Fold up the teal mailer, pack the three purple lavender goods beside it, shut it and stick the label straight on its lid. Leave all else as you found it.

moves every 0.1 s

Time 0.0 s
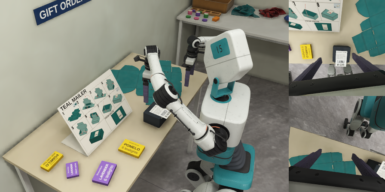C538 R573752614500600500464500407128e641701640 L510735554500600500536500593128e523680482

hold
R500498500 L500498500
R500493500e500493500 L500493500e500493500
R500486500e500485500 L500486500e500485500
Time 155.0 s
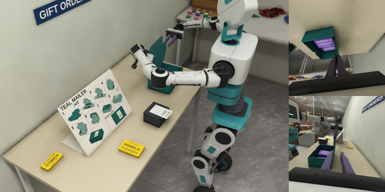C538 R541739711452517414412501548031e628704723 L514741645534571561413500549007e520694534

R478500494500500500530
R484500480
R490500471
R505499473
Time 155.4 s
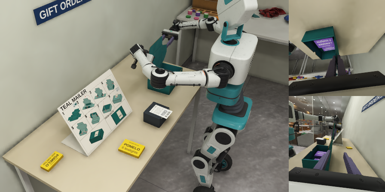C538 R534739705452518414413501548061e625704723 L513741644534572561412500548007e520694534

R516499472 L503500503501501500500
R518500475
R512500473
R501500470 L499500502
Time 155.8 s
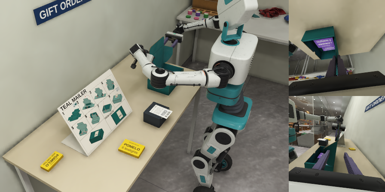C538 R540739693452518414413500549060e638701726 L514741644535572560414500551007e520694535

R493500469500499500492e500496500
R490500471e495495499
R490500474500500500474
R488500478
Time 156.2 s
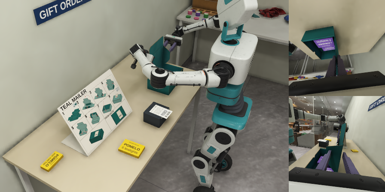C538 R537739682453518414412500548048e638700726 L513741645535572561413500550007e520694535

R485500484499500500462
R486500492
R491500498
R494500500
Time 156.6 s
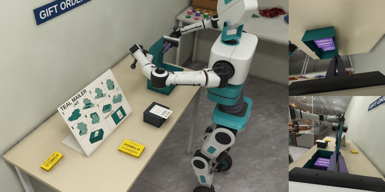C538 R532739677453517414412500548007e633700725 L513741644535572560413501550007e520694535

R495500500
R496500499500501500500
hold
hold
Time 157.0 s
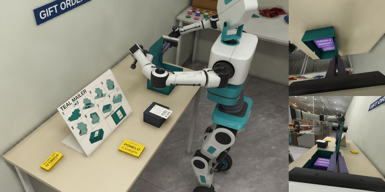C538 R531739678454517413412500547006e632701725 L513741644535572561413500549007e520694534

L504500502501499500518
L506500499501498500538
L506500494
L504499487501499499540
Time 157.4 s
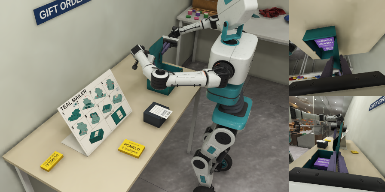C538 R530739677453517413412500548006e631701725 L515741642534571562412500548037e520694532

L494495476501499499529
L487491468
L481487464500500500500
R500500501501500501500 L476482466499500500460
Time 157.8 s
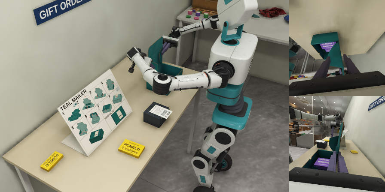C538 R530739677453517414412500548006e632701725 L509738630533571562412500547055e522694522

R504501499503500505500 L472471485499502501460
R509501496505500510500 L474463507499505504460e494479530
R512502495507500513500 L494465520496515513460
R514503494508500515500 L515471523493525522473
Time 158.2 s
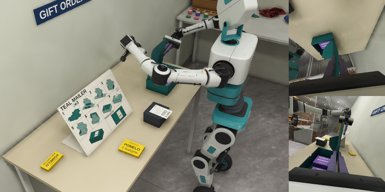C538 R534740675450517415414482548006e637701726 L502722631533577554421491561015e521686530

R514504493509500517500 L527477524492530526500
R514505493508500517500e519505502 L531482524492530526500
R513506494508499516500e515505501 L536487524493528524500
R512506494507499514500e513505501 L540492526494523519500
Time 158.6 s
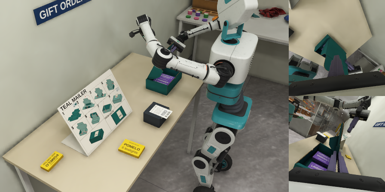C538 R539741672446516418420459545006e646703727 L514715640522591535456477587000e523673547

R510506495506499512500 L544500527497513511500
R508506496505499510500 L548506528499504504500
R505504497503499507500 L549508528e506493520
R503502499501499504500 L548510529e508493523
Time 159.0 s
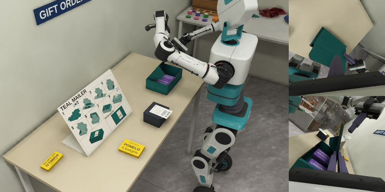C538 R543744671444514419428443540006e650705727 L537718653516594529469476592000e527669558

L542507531
R501501500 L537506529
R502502499501500503500 L535512511
R504504498502500505500 L534522491
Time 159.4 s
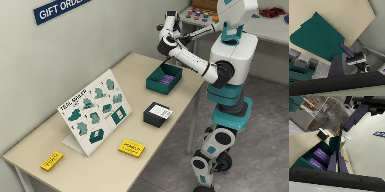C538 R544744670443513419430440539006e651706727 L554723661515594529469476592000e530667568

R504504497503500506500 L528529484
R503503498502500506500 L523534487500501499500
R501502500501501505500 L516536492
R501502500501501505500 L508536496500501500500e496510500
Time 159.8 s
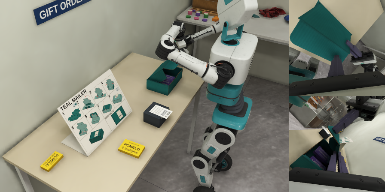C538 R546747669443513419436431534006e653707727 L562736656515594531469475592000e528671565

R502502500501501506500 L502536499503501506500
R503503499502501507500 L498535500506500513500
R504503497502501507500 L495533501507500516500
R504504497502501508500e507510498 L494530502507500515500
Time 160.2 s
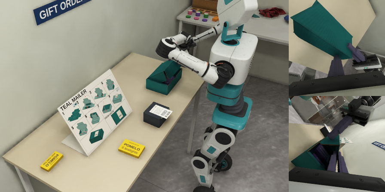C538 R547749668441512420445422529006e655709727 L561749657497591541476460588000e528669565

R505505496502500509500e510519496 L495524501504500509500
R506506495503499510500e512529493 L496518501501500505500
R507506494503498511500e514534490 L497515500500500503500
R507507494503498511500e514538487 L499514500
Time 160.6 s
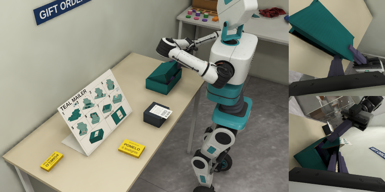C538 R549752667439509421456413524006e660719724 L561755657491590544479456587000e529670568

R507508495504498511500e514541483 L499512499
R506509495504499511500e512540481 L500511499
R505510496503499511500e510538479 L500510499
R504508497502499508500e506528484 L499506500
